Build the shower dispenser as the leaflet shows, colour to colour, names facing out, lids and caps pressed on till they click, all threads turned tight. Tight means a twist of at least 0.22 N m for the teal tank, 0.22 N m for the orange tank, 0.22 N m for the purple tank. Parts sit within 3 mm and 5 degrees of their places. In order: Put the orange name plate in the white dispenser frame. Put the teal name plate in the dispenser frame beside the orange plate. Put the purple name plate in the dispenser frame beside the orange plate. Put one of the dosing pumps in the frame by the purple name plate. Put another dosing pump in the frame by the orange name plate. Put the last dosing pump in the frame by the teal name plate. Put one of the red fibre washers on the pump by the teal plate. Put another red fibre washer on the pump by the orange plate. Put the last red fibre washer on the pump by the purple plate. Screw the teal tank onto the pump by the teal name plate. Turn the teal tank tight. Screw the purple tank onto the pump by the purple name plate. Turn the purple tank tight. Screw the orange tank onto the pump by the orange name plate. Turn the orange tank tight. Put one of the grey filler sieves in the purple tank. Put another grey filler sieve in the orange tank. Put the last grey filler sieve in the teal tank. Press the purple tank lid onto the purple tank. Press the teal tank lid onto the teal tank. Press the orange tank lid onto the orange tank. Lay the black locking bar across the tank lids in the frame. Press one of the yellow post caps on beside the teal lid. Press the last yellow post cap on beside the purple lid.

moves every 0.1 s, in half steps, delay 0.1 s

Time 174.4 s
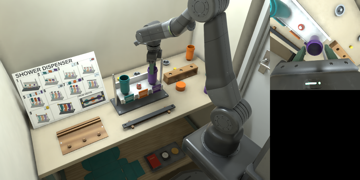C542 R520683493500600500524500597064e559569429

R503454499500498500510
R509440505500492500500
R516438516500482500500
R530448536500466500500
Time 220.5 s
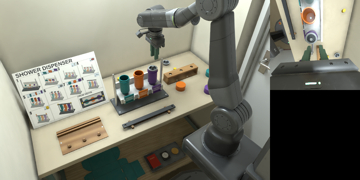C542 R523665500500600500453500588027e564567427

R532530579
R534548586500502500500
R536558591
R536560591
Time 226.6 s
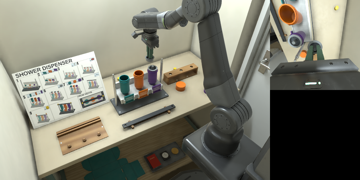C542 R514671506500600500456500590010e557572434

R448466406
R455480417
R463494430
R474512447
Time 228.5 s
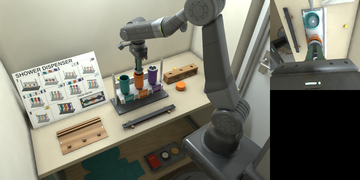C542 R501673483500600500456500590010e555568423

hold
R503500499
R500504500
R500508500
R501510498
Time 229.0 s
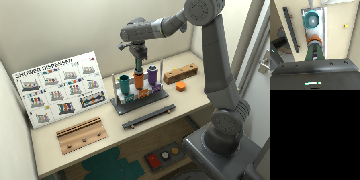C542 R501674483500600500456500590010e554569423

R503510499
R503510499
R503510499
R503508499
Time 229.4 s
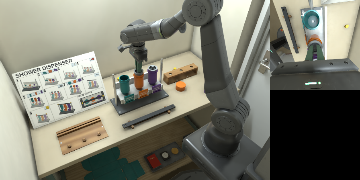C542 R501677483500600500456500590010e553569424

R503508499
R503510499
R503508499
hold
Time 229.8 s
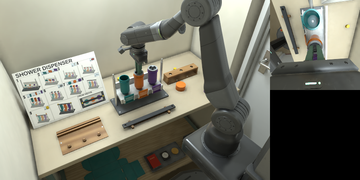C542 R501679483500600500456500590010e552570425

hold
R503500499500500500513
hold
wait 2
R501498498
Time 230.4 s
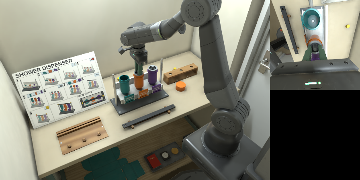C542 R501679483500600500456500590023e552570425

hold
hold
hold
R503478499
R504458499500500500503
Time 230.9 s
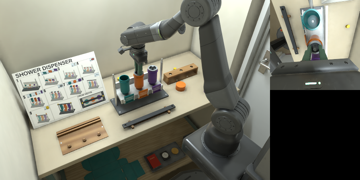C542 R501679483500600500456500590023e552570425

R511448499
R520450503
R540460507
R561470513
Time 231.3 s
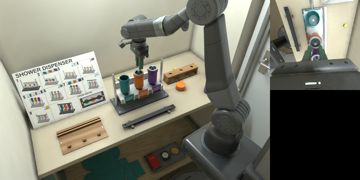C542 R504668484500600500456500590026e559567421

R586484519
R606492524
R616498525
R616500525
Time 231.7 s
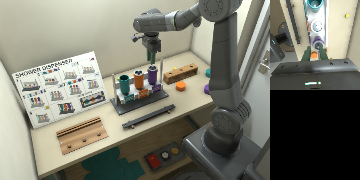C542 R523665488500600500456500590026e569563419

R612508524
R609520523
R607534522
R608544525
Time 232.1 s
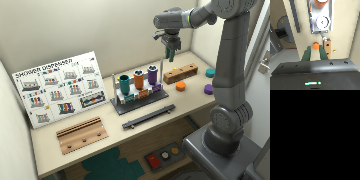C542 R544667493499600500456500590026e575562419

R608548525
R608550525
R606550524
R606550524
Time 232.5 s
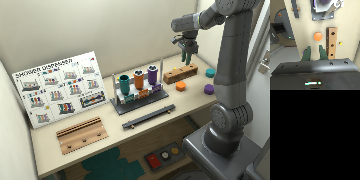C542 R567677498499600500456500590026e579563426

R606550524
R608550525
R608550525
R606550524
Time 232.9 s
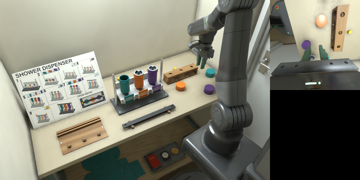C542 R593690504499600499456500590026e587568440

R606550524
R602550523
R590550521
R577550516
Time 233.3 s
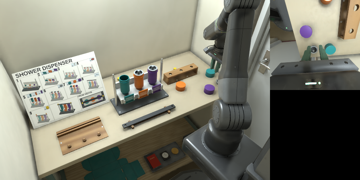C542 R616701510499600499456500590026e597574452

R555552513
R536552506
R518540504
R506526500
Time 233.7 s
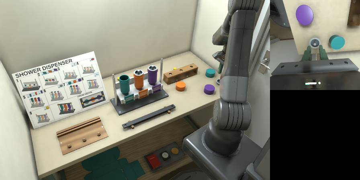C542 R626711512500600499456500590026e601580460

R501512498
hold
hold
hold
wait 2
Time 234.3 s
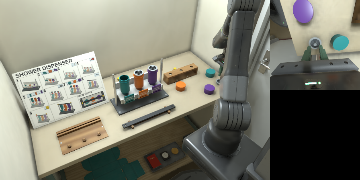C542 R627714512500600500456500590026e602582462

hold
hold
R499498497
R497498497
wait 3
R497516497
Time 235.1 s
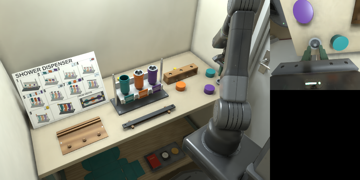C542 R627714512500600500456500590026e602582462

R497534497
R497536497
R499526497
R499514497
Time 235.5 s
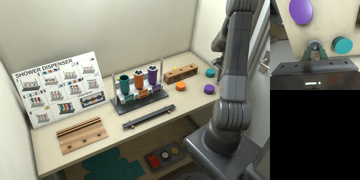C542 R626720512500600500456500590026e602585466

R499504497
hold
R499498497502500501473
hold
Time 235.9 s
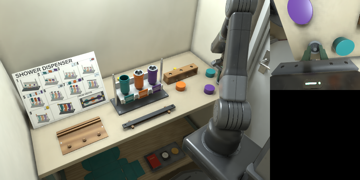C542 R626722512500600500456500590026e603586467

hold
hold
hold
hold
hold
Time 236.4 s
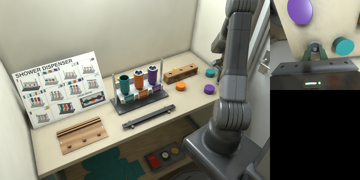C542 R626722512500600500456500590011e603586467

hold
hold
hold
R499478497
R496458494
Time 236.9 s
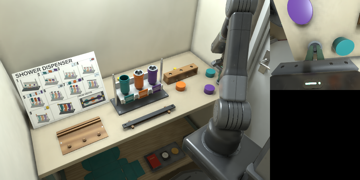C542 R626722512500600500456500590011e603586467

R484448486
R467448478
R446450467500498500500
R427456454
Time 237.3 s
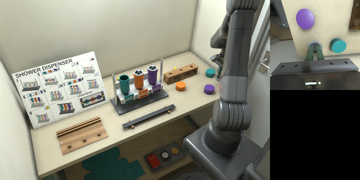C542 R619710508500600500456500590011e598577456

R410458448
R401460445
R397460443
R396460447
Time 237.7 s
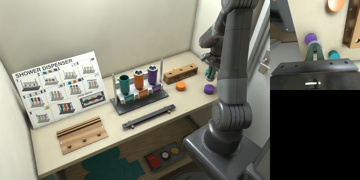C542 R599701496500600501455500589011e587568441

R394460451499498502500
R393460455
R392458457
R392458458
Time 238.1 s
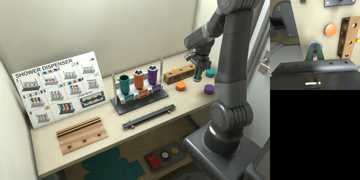C542 R579693488500600501454500589011e582564430

R390460462
R386460467497498501500
R385460471
R386460474
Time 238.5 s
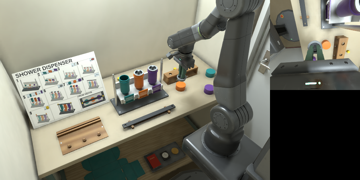C542 R552684479501600500454500589011e577561417

R386458475
R384458479499498502500
R385460484
R384460487
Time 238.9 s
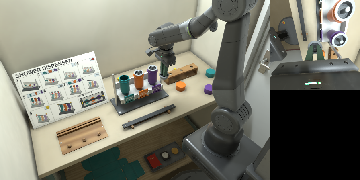C542 R531676475500600500453500588011e573562414

R382462491
R382464493
R385470496
R391478498500498500500
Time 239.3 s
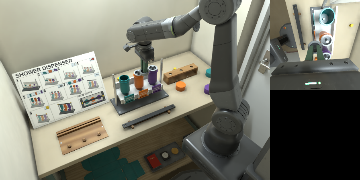C542 R505668473500600500453500588011e564564415

R405490499
R422500500
R444516502
R463530502
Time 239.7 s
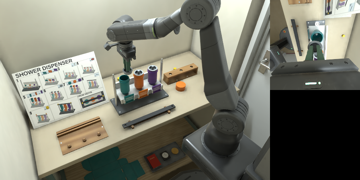C542 R484667473501600500452501588011e549570419

R481532500
R494524500
R503512499
hold
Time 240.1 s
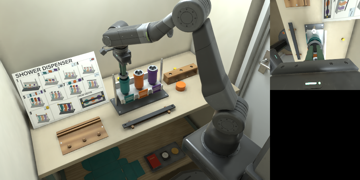C542 R481673473501600500452500588011e545572421

hold
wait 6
R506498500
hold
hold
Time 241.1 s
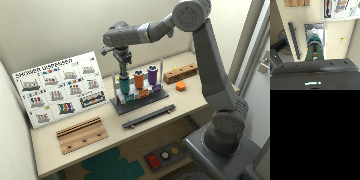C542 R482673474501600500452500588011e545572421

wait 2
R503502499
R503506499
R503510499
R503510499
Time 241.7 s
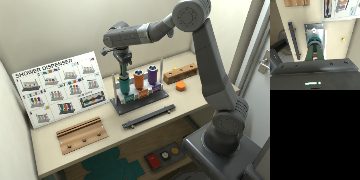C542 R482674474501600500452500588011e545572421

R503508499
R503508499
R503510499
R503510499
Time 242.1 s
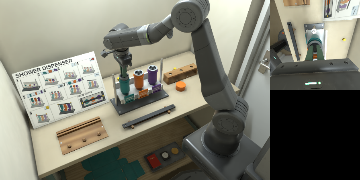C542 R482676474501600500452500588011e544573421

R503508499
R503508499
hold
hold
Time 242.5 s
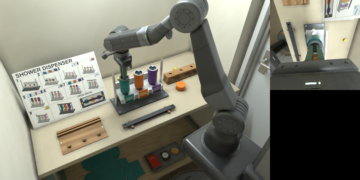C542 R482679474501600500452500588011e543573422

R503500499500500500513
hold
hold
hold
hold
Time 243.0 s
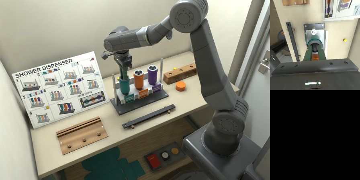C542 R482679473501600500452500588024e543573422

hold
R503478499
R504460499499500502540
R512450496499500502540
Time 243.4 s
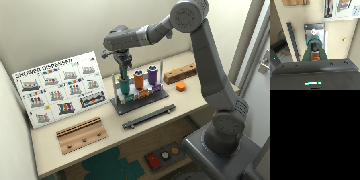C542 R482675473500600500452500588044e545572421

R523452495500500500532
R541466493
R561484489
R585502487
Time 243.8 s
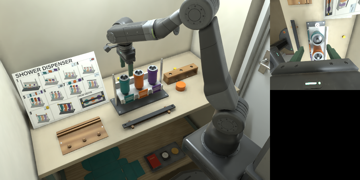C542 R488668472500600500452500588076e550569419

R602516486
R612524488
R615528491
R616532495
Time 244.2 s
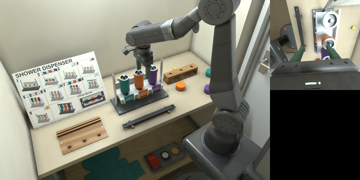C542 R510672470500600500452500588076e563564414

R614534499
R613536505
R611536509
R610536513
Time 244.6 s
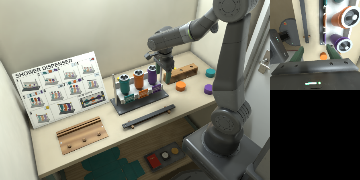C542 R534680470500600500452500588076e573561412

R611538517
R609538523
R607538526
R608538531
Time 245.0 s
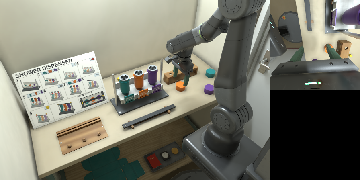C542 R561689475499600499452500588076e579561416

R607538535
R605536540
R603536544
R601536545
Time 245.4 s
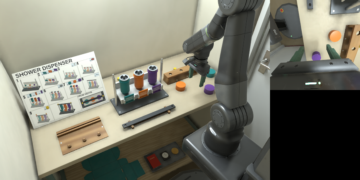C542 R581696482499600499452500588076e581563425

R594536545
R581536543
R565538537
R547542529
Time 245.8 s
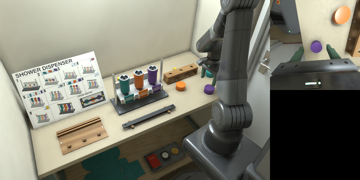C542 R601705492499600499452500588076e588569443

R530546519
R514536509
R505524504
R500512500
